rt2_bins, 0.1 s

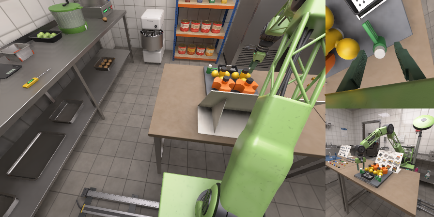R 902 -294 80, 0 0 -100, 96 -28 0, 60. Base. Camera 16 205 622, 64 9 -77, 13 -99 0

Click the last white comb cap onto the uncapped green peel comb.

0 128 128 132 128 128 128 109 128 128 128
